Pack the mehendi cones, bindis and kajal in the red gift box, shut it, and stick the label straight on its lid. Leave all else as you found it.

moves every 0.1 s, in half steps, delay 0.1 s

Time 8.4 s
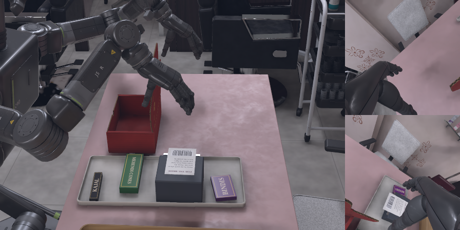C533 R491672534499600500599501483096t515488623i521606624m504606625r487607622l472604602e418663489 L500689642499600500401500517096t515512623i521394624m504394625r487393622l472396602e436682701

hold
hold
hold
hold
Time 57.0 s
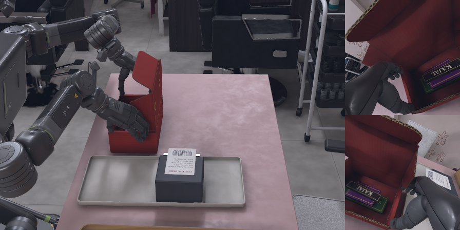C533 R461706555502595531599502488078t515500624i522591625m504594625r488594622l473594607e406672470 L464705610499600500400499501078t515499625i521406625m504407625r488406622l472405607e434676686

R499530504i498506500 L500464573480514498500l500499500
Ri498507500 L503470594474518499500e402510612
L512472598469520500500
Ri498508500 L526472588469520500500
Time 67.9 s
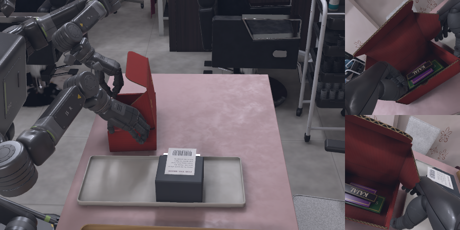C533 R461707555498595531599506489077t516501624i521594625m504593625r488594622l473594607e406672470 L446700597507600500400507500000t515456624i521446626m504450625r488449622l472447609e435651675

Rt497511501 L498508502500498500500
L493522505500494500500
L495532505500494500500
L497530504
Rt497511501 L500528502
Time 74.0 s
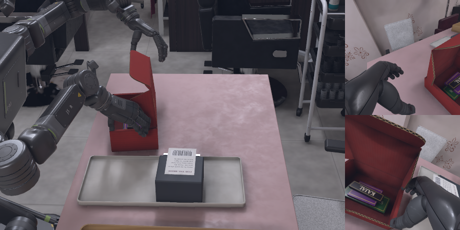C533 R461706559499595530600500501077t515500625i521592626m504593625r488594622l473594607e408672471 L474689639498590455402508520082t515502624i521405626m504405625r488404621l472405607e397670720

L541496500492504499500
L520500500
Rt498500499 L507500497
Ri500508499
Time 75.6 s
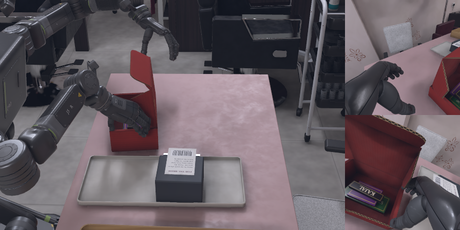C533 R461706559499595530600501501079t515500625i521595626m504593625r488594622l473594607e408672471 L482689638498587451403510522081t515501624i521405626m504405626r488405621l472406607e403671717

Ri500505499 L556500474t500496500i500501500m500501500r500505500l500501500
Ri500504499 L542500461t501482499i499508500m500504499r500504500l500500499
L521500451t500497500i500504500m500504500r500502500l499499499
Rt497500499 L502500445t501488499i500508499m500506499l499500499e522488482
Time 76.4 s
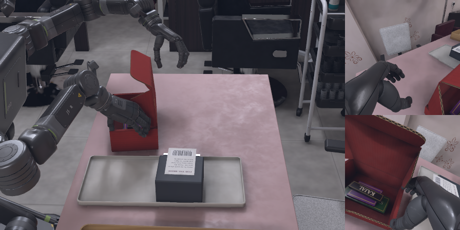C533 R461706559499595530600500501079t515500624i521594625m504593625r488594622l473594607e408672471 L490688623497588452403509523053t515486624i521418625m504418625r488417621l473419611e416669708

Ri499503499 L459498488502504488500l499497498
L463496481505504485500l499497498
L466496477506506479500l499497498
Rt497502501i499502500 L470494474508506471500l499496498
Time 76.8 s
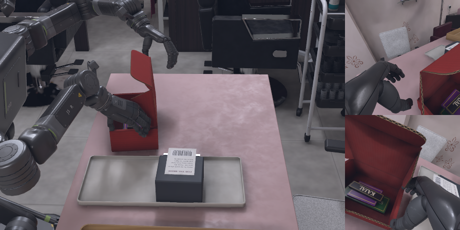C533 R461706559499595530600501501079t515500624i521595625m504593625r488594622l473594607e408672471 L482688621504589454404517524056t515488624i521417625m504418625r488417621l473419611e412669711

L473492470508506467500l499496498
L477488469509506465500l499496498
Ri499501500 L481488470507506463500l499497498e498502502
L483488470505504464500l499497498e500502500
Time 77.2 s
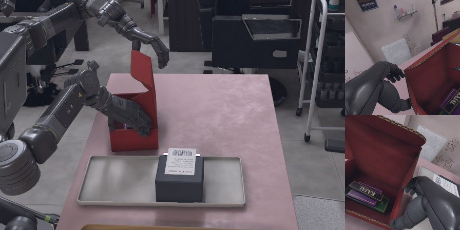C533 R461706559499595530600501501079t515500624i521594625m504593625r488594622l473594607e408672471 L476686616522588458412536530056t515488624i521418625m504418625r488417621l473419611e410669712

L485490471502502468500l499497498
Ri500501500 L486490475501502476500l499496498
Rt496503500 L485494483499504484500t502500501l499496498
L479498490500506492500l499496498
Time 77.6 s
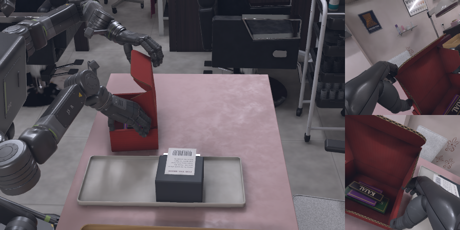C533 R461706559499595530600501501079t515499625i521594625m504593625r488594622l473594607e408672471 L473683610541582459423555532056t513489624i521417625m504418625r488417621l473419611e411671712

L472504495499508496500l499496498
Ri500500501 L472508497499508496500t503499500l499496498
L472514497497508493500i500501500r500502500l499493498
L474518497497508493500t502492499i500505500m500502500r500506500l499499498
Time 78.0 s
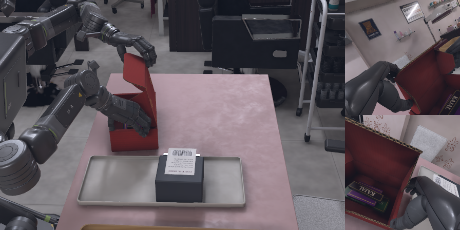C533 R461706559499595530600501501079t515499624i521594625m504593625r488594622l473594607e408672471 L468684609543579457428559536058t514490625i521417625m504418625r488417621l473418611e408672714

Rt496504500 L474520497497508493500t502486499i500509500m500504500l499503498
L476522496497508493500t502487499
L480522496497506493500t501491499i500509499m500504499r500503500l500504499
Ri499499499 L488516498499504496500t501497500m500504500r500506500l500505500
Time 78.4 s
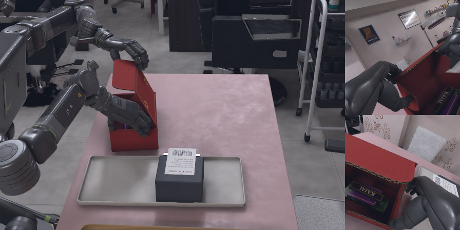C533 R461706559499595530600500501079t515500624i521594626m504593625r488594622l473594607e408672471 L462687609545576453433564538046t515481624i521419626m504421625r488422621l472421609e404676717

Lt501500500l500505500
Lt501502500i500505500m500501500
Lt501502500i500504500
Rt497505501i499498501 Lt501502500i500503500m500499500
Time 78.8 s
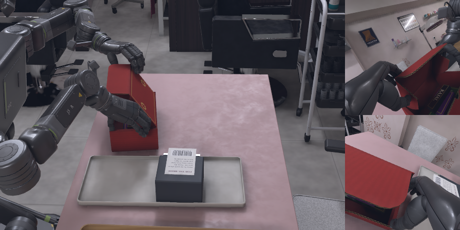C533 R461706559499595530600501501080t515499624i521594625m504593625r488594622l473594607e408672471 L460689609546574451435566539043t514480624i521421625m504425625r488428621l472426609e402677718

Lt501502500
Li500502500
Ri500497501 Lt502502500
Rt497505501
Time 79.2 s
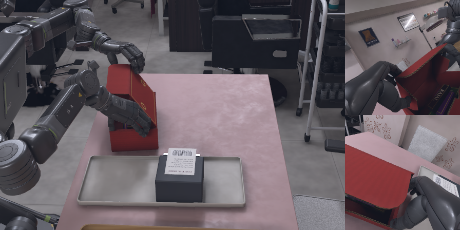C533 R461706559499595530600501501079t515500624i521594625m504593625r488594622l473594607e408672471 L460689609546574451435565539046t514483624i521421625m504424625r488428621l472426609e402677718

L502502498501500504500t501500500i500501500
Rt497506500 L498502500504498509500t500499500i500501500
L494502501509496518500t499500500i500499500m500499500r500499500l500499500
L489502502512496525500t500501500i500499500m500498500r500498500l500498500
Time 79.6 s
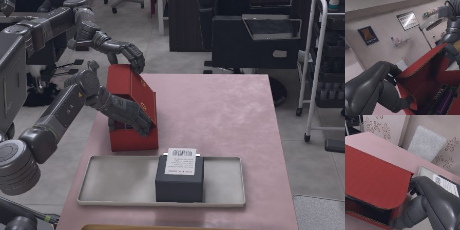C533 R461706559499595530600501501079t515500625i521594625m504593625r488594622l473594607e408672471 L460689609544576452433563539047t514484624i521419625m504424625r488428621l472426609e403677717

L487502504512496531500t501502500i500499500m500497500r500497500l500497500
Ri499497500 L485502505514494533500t501503500m500497500r500496500l500496500e514458488
L485502503516492536500t502510500i500495500m500490500r500487500l500488500e524460480
Rt496507501i499496501 L489500502518492534500i500495500m500489500r500486500l501488500e531464473
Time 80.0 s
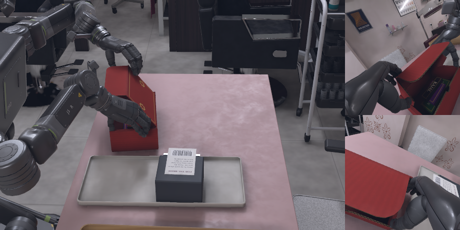C533 R461706559499595530600501501079t515500624i521594625m504593625r488594622l473594607e408672471 L457690610529587461421545542054t513486624i521414625m504420625r488425621l472423609e405670716

Ri499496501 L494498499518492534500i500496500m500490500l501492500e536466470
L496498497518490534500
Ri499495500 L496498497518490534500m500501500l500498500
L494500499518490534500t500500501i501505501m500504500
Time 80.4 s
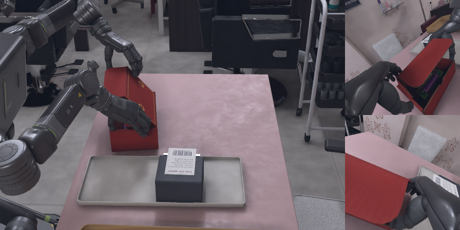C533 R461706559499595530600501501079t515500624i521594625m504593625r488594622l473594607e408672471 L454689611510596473411521540074t515494624i521405625m504408625r488412621l473411609e412663710

L496498499518490534500
Ri499495501 L498498498518490534500i500506500m500504500
Rt497508500 L501498496518490532500i499506500m500505500
L501496494518488532500i499506500e531468455
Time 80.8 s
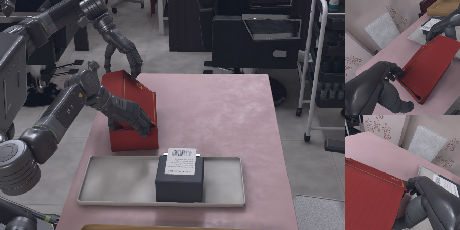C533 R461706559499595530600501501079t515499624i521594625m504593625r488594622l473594607e408672471 L452689611489598485406494534072t515495625i522407625m504409625r488411621l473411609e419657703

L502496490519484528500m500505500
Rt497509501 L503498484516480521500i500504501m500505500
L502500476512474512500m500506500
L502502470509468504500m500505500
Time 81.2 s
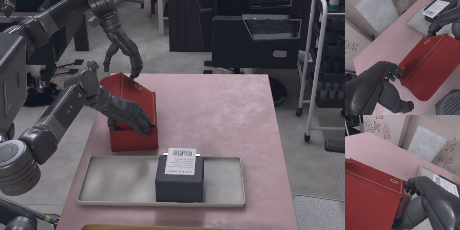C533 R461706559499595530600500501079t515499624i521594625m504593625r488594622l473594607e408672471 L451688610471596495406473522069t515495625i521411625m504411625r488411621l473411609e425651693

L500506465507468493500i500501500
Ri499494501 L500510465505474485500i500499500
Rt497510501 L502514470501482476500i500497500e506476471
L503518472498488469500i500498500m500501501
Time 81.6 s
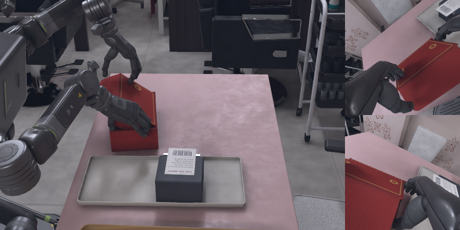C533 R461706559499595530600501501079t515499624i521594625m504593625r488594622l473594607e408672471 L451688604475597495403475501067t515495625i521413626m504414625r488411621l473411609e429645684

L504520480496496467500i500500499
Ri498494501 L506520489498500469500m501500501
L513522496499500473500m501500500
L523528498500500480500m501499500
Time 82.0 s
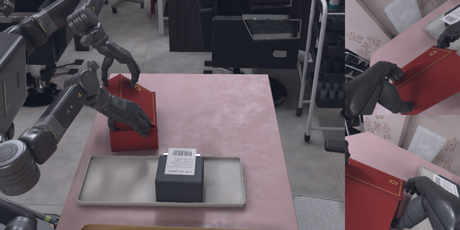C533 R461706559499595530600501501079t515500625i521594625m504593625r488594622l473594607e408672471 L452692600497600494400497496068t514495625i521412625m504414626r488411621l473411609e429643681

Ri499493500 L526530501499500486500t502499500m500498500
L524528501500500488500
Rt497510500i499492500 L518522501500500492500t502497500
Ri499492501
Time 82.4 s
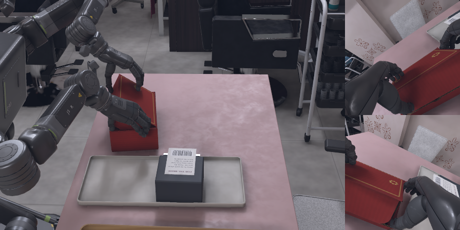C533 R461706559499595530600501501079t515500625i521594625m504593625r488594622l473594607e408672471 L457697600509599494400508496071t515498624i521412625m504412626r488411621l473411609e430645681

Lt501495500m500500499
Lt501494500
Ri499491501 Lt501494500
Lt501493500
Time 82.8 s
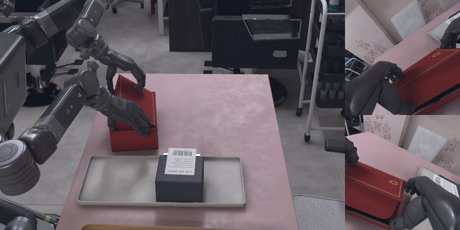C533 R461706559499595530600501501079t515500624i521595625m504593625r488594622l473594607e408672471 L457698599510599494401510496071t515497624i521412625m504411625r488411621l473411609e431646681

hold
Ri499490501 Lm499501500
Lt501494501i500500501
R504500501500500500500
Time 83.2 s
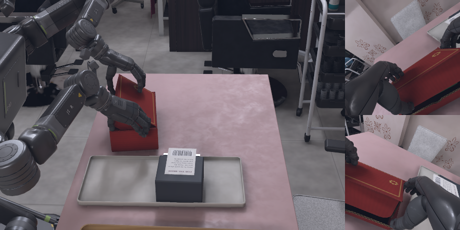C533 R461706559499595530600501501079t515500624i521595625m504593625r488594622l473594607e408672471 L457698599510599494401510496070t515496624i521412625m504411625r488411621l473411609e431646681

Rt497511501
Rt498510501i499490501 Lt500494501m500501501
Rt500506501
Rt501505501i500498501 Lm501502501
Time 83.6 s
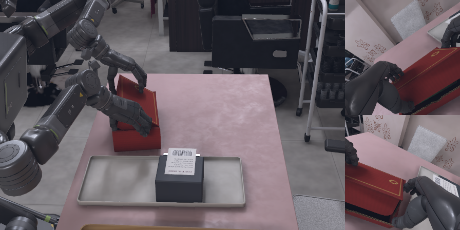C533 R462705559499595530600501501071t512504625i520587626m504593625r488594622l473594607e408672471 L458698599510599494401510496069t516495625i521411626m503411625r488411621l473411609e431646681

R498498502t501504500i501500500 Lt499495500
Rt502502500i501502500 Li500502500
Rt502501500i501503500
Rt502499500i501504500 Li500502499
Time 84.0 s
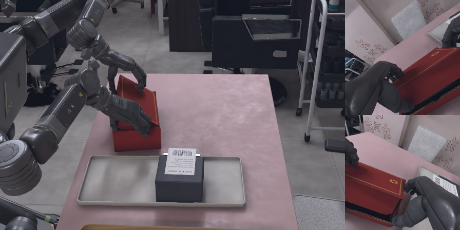C533 R462705559499595530600501501069t513506625i520587626m504593625r488594622l473594607e408672471 L458698599511599494401510496069t516494625i521411626m504410626r488411621l473411609e431646680

Rt502498500i501504500
Rt501493499i501506499m500502500r500502500l499502499 L500506500t499498500i500499500m501501500r500498500l499497499
Rt500493499i501506499 L500512500i500499500m501501499
Ri501506499 L500518502500500498500t498499499i500499500
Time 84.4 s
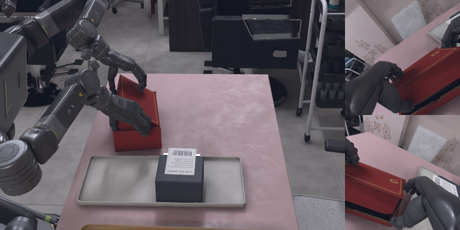C533 R462705559499595530600501501076t515502625i521593626m504594625r487595622l473594607e408672471 L458698599511599494401511496069t516495625i521411625m504410626r488410621l473410609e431646680

Rt500497500i501504499 L498520502499500494500i500499500
L496520501500500492500
L492520500t499497500
L489520502500502502500m499502501
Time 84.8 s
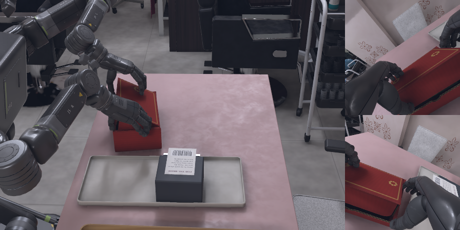C533 R462705559499595530600501501083t515498624i521597625m504595625r487595622l473594608e408672471 L458701599516599494401516495074t515497624i521409625m505409624r488410621l472409609e432647680

R495498503498500502500 L487518502499502508500m499503501
R492492499498500500500i500499500 L487516502499500514500t499496501m499505502
R494474491498500498500i500498501 L484514501500500520500m499506501
R497460473i500498501 L484512501501500525500m499507501
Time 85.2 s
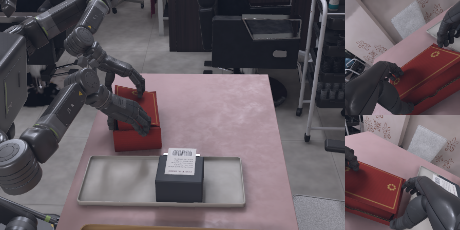C533 R461704558499596529600501501083t515498624i521597625m504595625r487595622l473594608e408672472 L456703599512599494401512496074t514496624i521409625m505406625r488410621l472409609e432648679

R499458451 L487510502501500529500m499509500
R501464431 L494510501499500528500t500498500m500509500
R502468423 L498512502498500524500t501497500i500502500m500503500
R503470429 L500510500497500516500t501502500i500501500m500502500
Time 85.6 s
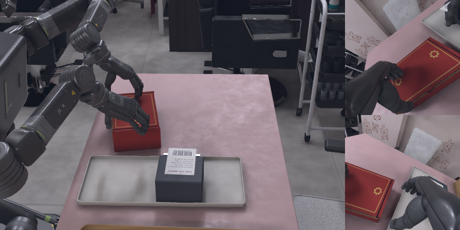C533 R461697547500596529600500501082t515498624i521596626m504595625r487595622l473594608e401670466 L454705599495600495400495496069t514494625i521409625m504410625r488410621l472409609e433649680

R501476443 L498506502498500510500
R501484464 L498508502i500499500m501500501
R501492482 L498508502
hold
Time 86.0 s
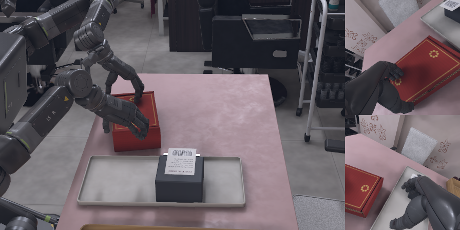C533 R462693537500596529600500501082t515498624i521596626m504595625r487595622l473594608e393670461 L454705599491599495401491496071t515496625i521410625m504410624r488410621l472409609e433650680

R498498502 Lm501500502
hold
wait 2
R499498504 Lm501499502
hold
